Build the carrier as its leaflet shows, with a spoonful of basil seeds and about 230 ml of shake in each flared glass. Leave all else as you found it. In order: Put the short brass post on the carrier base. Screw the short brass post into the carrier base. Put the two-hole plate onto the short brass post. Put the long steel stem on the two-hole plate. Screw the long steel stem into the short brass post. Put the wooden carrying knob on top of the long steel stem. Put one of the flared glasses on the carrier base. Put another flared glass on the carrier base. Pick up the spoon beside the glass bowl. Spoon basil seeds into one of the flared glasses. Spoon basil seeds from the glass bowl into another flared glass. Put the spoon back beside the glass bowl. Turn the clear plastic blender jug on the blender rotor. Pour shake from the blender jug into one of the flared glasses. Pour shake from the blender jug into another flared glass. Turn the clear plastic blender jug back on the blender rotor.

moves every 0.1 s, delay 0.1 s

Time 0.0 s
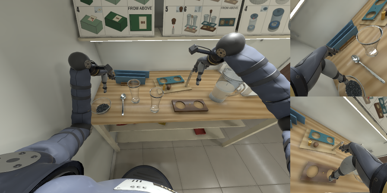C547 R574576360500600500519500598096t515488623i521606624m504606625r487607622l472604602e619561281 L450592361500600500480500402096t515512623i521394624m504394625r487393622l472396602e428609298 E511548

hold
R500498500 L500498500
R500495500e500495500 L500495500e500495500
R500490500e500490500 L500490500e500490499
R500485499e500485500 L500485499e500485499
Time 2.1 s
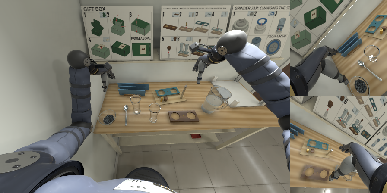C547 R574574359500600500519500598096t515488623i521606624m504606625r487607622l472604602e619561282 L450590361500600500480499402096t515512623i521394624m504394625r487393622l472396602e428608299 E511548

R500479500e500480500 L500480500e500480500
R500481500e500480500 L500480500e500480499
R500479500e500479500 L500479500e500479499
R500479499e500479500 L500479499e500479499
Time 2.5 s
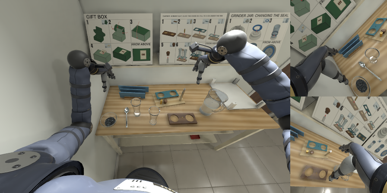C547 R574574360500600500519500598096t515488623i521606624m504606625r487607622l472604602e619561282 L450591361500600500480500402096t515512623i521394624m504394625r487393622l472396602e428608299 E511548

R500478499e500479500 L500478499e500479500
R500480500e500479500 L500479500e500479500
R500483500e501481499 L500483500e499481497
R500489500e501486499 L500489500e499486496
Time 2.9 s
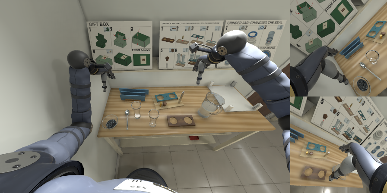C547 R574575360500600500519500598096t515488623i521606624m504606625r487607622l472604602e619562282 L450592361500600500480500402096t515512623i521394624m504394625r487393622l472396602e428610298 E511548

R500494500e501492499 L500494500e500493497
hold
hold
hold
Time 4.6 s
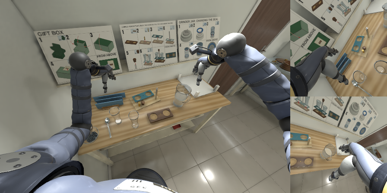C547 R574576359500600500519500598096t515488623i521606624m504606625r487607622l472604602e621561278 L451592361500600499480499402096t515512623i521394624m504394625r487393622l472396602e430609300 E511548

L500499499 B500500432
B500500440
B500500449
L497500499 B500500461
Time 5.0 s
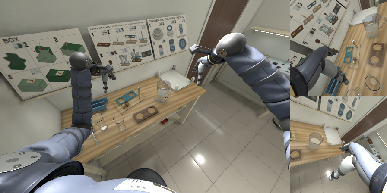C547 R574576359500600500519500598096t515488623i521606624m504606625r487607622l472604602e620561279 L451592361500600499480499402096t515512623i521394624m504394625r487393622l472396602e429609299 E511548

B500500474
R497500501 B500500487
L497500500 B506500496
B519500501
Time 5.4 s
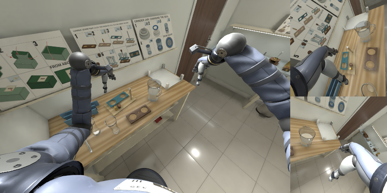C547 R574576360500600500519500598096t515488623i521606624m504606625r487607622l472604602e619562282 L450592361500600500480500402096t515512623i521394624m504394625r487393622l472396602e428609299 E511548

R499500503 B533500501
B543500500
B546500499
B541500500
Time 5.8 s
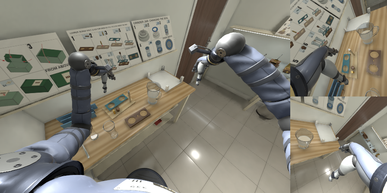C547 R574576360500600500519500598096t515488623i521606624m504606625r487607622l472604602e620561284 L450592361500600500480500402096t515512623i521394624m504394625r487393622l472396602e429609300 E511548

B529500500
hold
hold
hold
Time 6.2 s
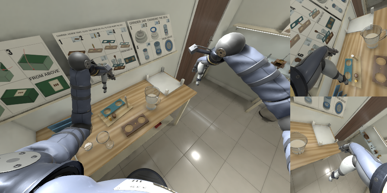C548 R573577357500600499519501598096t515488623i521606624m504606625r487607622l472604602e619561275 L450593358500600498480498402096t515512623i521394624m504394625r487393622l472396602e427609292 E511548

hold
hold
hold
hold
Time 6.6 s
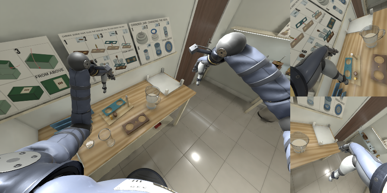C547 R574575360500600501519499598096t515488623i521606624m504606625r487607622l472604602e620562285 L450591362500600501480501402096t515512623i521394624m504394625r487393622l472396602e428610301 E511548

hold
hold
R499496492
R499497494
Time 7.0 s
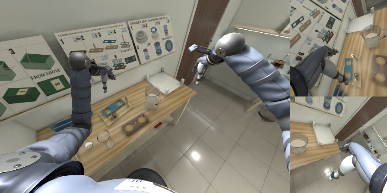C547 R573576359500600500519500598096t515488623i521606624m504606625r487607622l472604602e619561281 L450593361500600499480499402096t515512623i521394624m504394625r487393622l472396602e428609297 E511548

Lr500502500
Li501500500m501500500r500520501l501508504
Li502500500r501552487l503537506
Lm502500500r502563458l507561486
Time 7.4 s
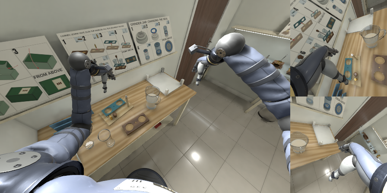C547 R573576359500600500519500598096t515488623i521606624m504606625r487607622l472604602e619561281 L450592361500600500480499402096t515512623i522394624m504394625r487405623l472400605e428609297 E511548

Li502500500r502543447l507555457
Lr502516459l505528453
Lr501502485l501504471
Lr500500498l500499493
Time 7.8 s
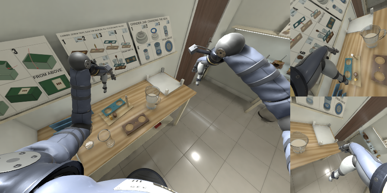C547 R573576360500600500519500598096t515488623i521606624m504606625r487607622l472604602e619561282 L450592361500600500480500402096t515512623i524395624m506394625r490460570l479462565e428609298 E511548

L500502502t500496501i500507501m500504500r500500497l500499497
L499506500500498500500t500488501i500515501m500512500r500499497l500500498
L496511497500496500500t500489501i500514501m500512500e490505490
L494521496500493500500t500487500i500511500m500512500e483508481
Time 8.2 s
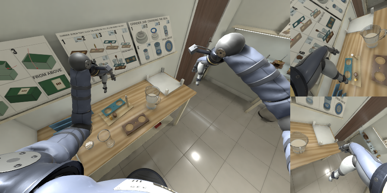C547 R573576359500600500519500598096t515488623i521606624m504606625r487607622l472604602e619561281 L450595361500600499483499401081t515502624i524408626m506404625r490460567l479461560e426610295 E511548

L491532496500489500500t500488500i500511500m500512500
L488542496500486500500t500487500i500511500m500512500
L487548495501484500500t500487500i500511500m500512500
L487551494501483500500t500488500i500510500m500512500
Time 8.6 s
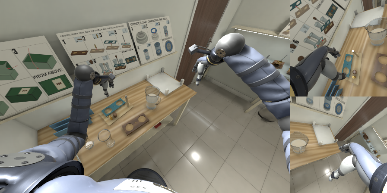C547 R573576360500600500519500598096t515488623i521606624m504606625r487607622l472604602e619561281 L446609359500600499500499400057t515490624i524419626m506416625r490460566l479461560e423618282 E511548

L487551494500483500500t500491500i500505500m500507500
L487549494500484500500t500498500i500504500m500505500
L487546494501484500500t500498500m500503500
L487548494500484500500t500498499i500504499r500500499
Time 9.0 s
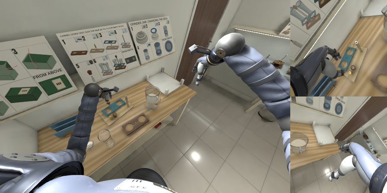C547 R573576360500600500519500598096t515488623i521606624m504606625r487607622l472604602e619561282 L439633357501600500527500404039t515481624i524427626m506426625r490460566l479461560e426625266 E511548

L487550494500483500500t500490498i499506498m500506498r500500497l500500498
L486551495501483501500t500498500i500501500m500501500r500500499l500500499
L487549495501484501500t500501501i500498501r500500501l501500500
R500500500 L489542495500486500500l500500501
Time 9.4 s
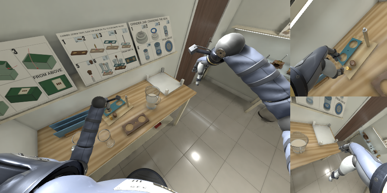C547 R573576360500600500519500598096t515488623i521606624m504606625r487607622l472604602e619561281 L434652354500600500548500412030t515475624i523430625m506430625r490460565l479461559e432629256 E511548

L491534496500488500500i500498500
L493523497500492501500e501501495
L496514498500496501500e494499498
L498505499500498500500e495499499
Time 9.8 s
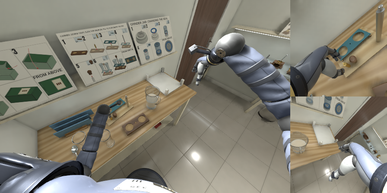C547 R573576360500600500519500598096t515488623i521606624m504606625r487607622l472604602e619561281 L430666353500600500561500420035t515479625i524428625m506428625r490460566l478461560e433630254 E511548

L500501500e498500500
hold
hold
hold
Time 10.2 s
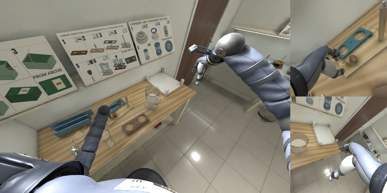C547 R573576360500600500519500598096t515488623i521606624m504606625r487607622l472604602e619561281 L430666353500600500561500421036t515479625i524428625m506428625r490460566l478461560e432629254 E511548

hold
L499505500
L499511500
L499517501
L499521502
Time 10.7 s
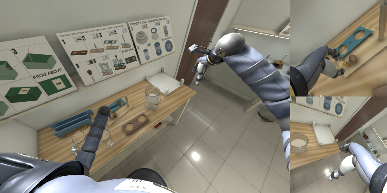C547 R573576360500600500519500598096t515488623i521606624m504606625r487607622l472604602e619561282 L430669353500600500561500421036t515479625i524428625m506428625r490460566l478461560e433630254 E511548

L499520501
L500517500501500500500
L500513500
L500508500
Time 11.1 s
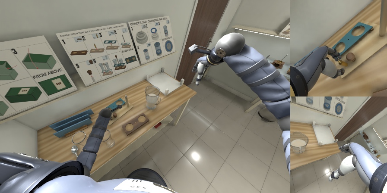C547 R573576360500600500519500598096t515488623i521606624m504606625r487607622l472604602e619561281 L430678353500600500561500421036t515479625i524428625m506428625r490460566l478461560e434630253 E511548

L500503500
hold
hold
Lt500495500i500504500m500504500
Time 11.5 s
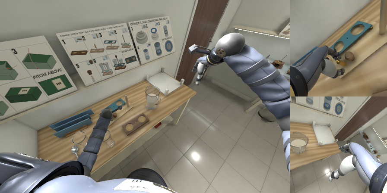C547 R573576360500600500519500598096t515488623i521606624m504606625r487607622l472604602e619561281 L430679353500600501561500421035t515479625i524428625m506428625r490460566l478461560e434630253 E511548

Lt500494500i500505500m500505500
Lt500494500m500505500
Lt500495500i500505500m500505500
Lt500495500i500505500m500505500
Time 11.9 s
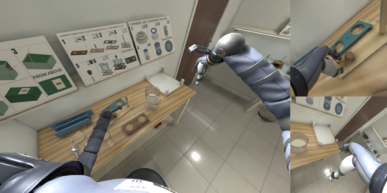C547 R573576360500600500519500598096t515488623i521606624m504606625r487607622l472604602e619561282 L430679353500600501561500421024t515472625i524433625m506434625r490460566l478461560e434630253 E511548

Lt500495500i500505500m500505500
Lt500495500i500505500m500505500
Lt500495500i500505500m500505500
Lt500495500i500501500m500505500
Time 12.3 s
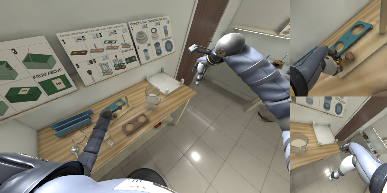C547 R573576360500600500519500598096t515488623i521606624m504606625r487607622l472604602e619561281 L430679353500600501561501421013t515467625i524438626m506440625r490460566l478461560e434630253 E511548

Lt500500499m500505500
Li500500499m500505500
Lm500503500
Lt500493499i499504499m500501499r500500499
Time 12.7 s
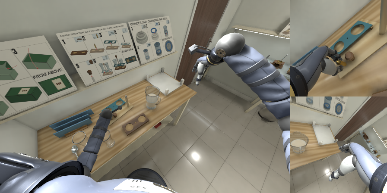C547 R573576360500600500519500598096t515488623i521606624m504606625r487607622l472604602e619561281 L430679353500600501561501421011t515467624i524437625m506445626r490460566l478461560e434630253 E511548

Lt501488498i499506499m500502498r500500497l501499498
Lt501489498
Lt501492498r500500497l501500497
Li499508498m500502499r500500497l500500498
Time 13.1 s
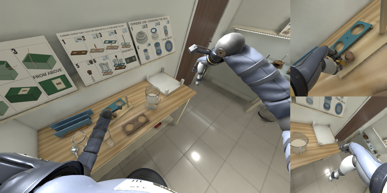C547 R573576360500600500519500598096t515488623i521606624m504606625r487607622l472604602e619561282 L430679353500600501561500421007t515463624i524436626m506446625r490460563l479460557e434630253 E511548

Lr500500497l500500498
Lr500500497l500500498
Lt501492497r500500497l501499498
Rr500499500 Ll501499498
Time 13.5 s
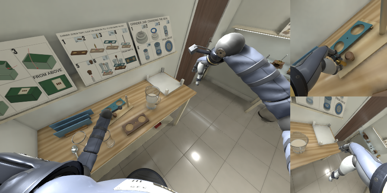C547 R573576360500600500519500598096t515488623i521606624m504606625r487607622l472604602e619561281 L430679353500600501561501421007t515464624i525437626m506446624r490460560l479460554e434630253 E511548

Ri501500500m501500500r500480501l501492504 Lr500499497l500499498
Ri502500500m502500500r501448487l503463506 Lt501492498l500500498
Rr502437457l507439486
Ri502500500r502457447l506445457 Lm500501500r499499499l500499498
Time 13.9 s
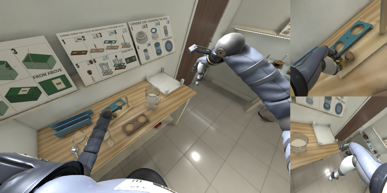C547 R573576360500600500519500598096t515488623i523605624m506606625r489545596l475553601e619561281 L430679353500600501561501421007t515464624i525437626m506446624r490459557l479459552e434630253 E511548

Rr502485460l505472453
Rr501498486l501496471
Rr500500498l500501491 Li498508497r500499499
R500501500t500504501i500493501m500496500r500500497l500501497
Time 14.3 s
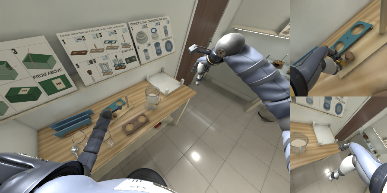C547 R573576360500600500519500598096t515488623i524605624m506606625r490540570l479539561e619561281 L430679353500600501561501421007t515464624i524437626m506446625r490458556l478458551e434630253 E511548

R497505500500499501500t500512501i500485501m500488500l500500498 L500499500
R494510499501499502500t500511501i500486501m500488500 L500497500
R490518498501498504500t500513500i500489500m500488500 L500493500t502491497r500499500
R485525498502498506500t500512500i500489500m500488500 L500490500i498508498
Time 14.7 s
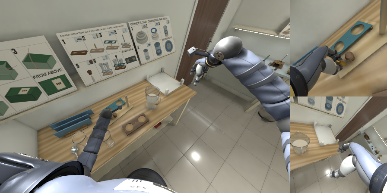C547 R571580359497600501517500598077t515500624i524590626m506594625r490540567l479539559e619564280 L430678353500600501561500421007t515464624i524437626m506446625r490458556l478458551e434630253 E511548

R480535498502497508500t500513500i500489500m500488500 L501487499500499500500t502490497i498509498
R476542497503496509500t500513500i500489500m500488500 L504484499500497500500
R475543497503495510500t500512500i500488500m501488500 L510482499500494500500t502489497i499510497e501500505
R475542497503495510500t500510500i500488500m501488500 L516481499500491500500e498499509
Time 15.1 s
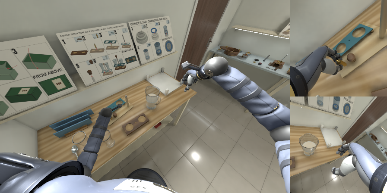C547 R561597358484599504512498599047t515516624i524576626m506579625r490540567l479539559e619575277 L432671353500600501565500424007t515464624i524437626m506446625r490457556l478458551e435630254 E511548

R475544498504496510500t500509500i500487500m500488500 L522479498500488500500e501498514
R473546497504496510500t500509500i500494500m500488500 L528478497499484500500e506498519
R474544497503495510500t500510500i500493500m500495500 L532479497499482500500e510498523
R476542498503495510500t500508500m500494500 L534483497500481500500e514498524
